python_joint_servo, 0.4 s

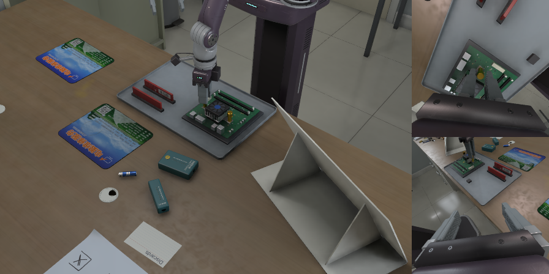R joints 57 22 43 120 67 51 -8, 275 -222 157, 40 70 -59, 88 -48 2, 94. L joints -3 38 31 85 0 26 121, 469 166 79, 0 0 -100, -88 -47 0, 23. Torso joints 708. Base. Camera 1269 980 1002, -51 -51 -69, -71 70 0
right.servo_j([0.989, 0.392, 0.753, 2.099, 1.170, 0.898, -0.145])
right.gripper.move(0.094)
left.servo_j([-0.053, 0.666, 0.536, 1.486, 0.001, 0.456, 2.113])
left.gripper.move(0.023)
torso.move(0.708)
base.move(0.000, 0.000, 0.000)

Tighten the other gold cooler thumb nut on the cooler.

left.servo_j([-0.052, 0.667, 0.536, 1.483, 0.007, 0.461, 2.861])
left.gripper.move(0.007)
